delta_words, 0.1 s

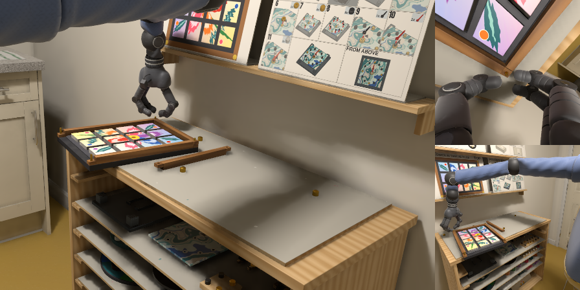R -181 437 1529, 3 98 19, -92 -5 40, 20, tips 0 -22 158, 15 20 160, -15 20 160. Base. Camera 493, 2 33 94, 100 -7 0

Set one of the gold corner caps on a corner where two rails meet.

R left 14 down 2 away 30 tipaway 4 cw 14 tipleft 2 open 1t500500500i500500500m500501500 B500500500
